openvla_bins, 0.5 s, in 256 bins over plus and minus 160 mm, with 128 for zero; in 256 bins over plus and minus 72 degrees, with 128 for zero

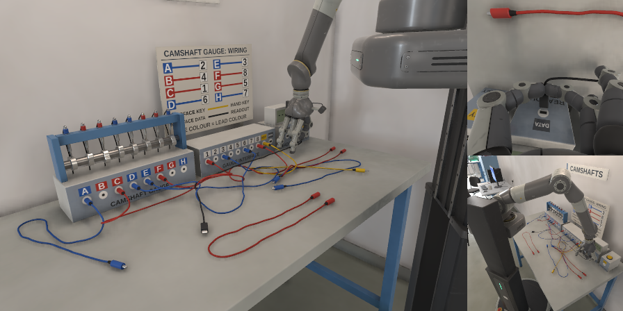R 265 -64 1259, 6 91 41, -69 33 -64, 0, tips 0 -12 158, 30 94 176, 0 8 161, -30 96 176. Base. Camera 1255, -4 -94 -33

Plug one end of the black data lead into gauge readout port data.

122 128 135 131 130 125 0 128 128 128 128 128 128 128 128 128 128 128 128 128 128 128
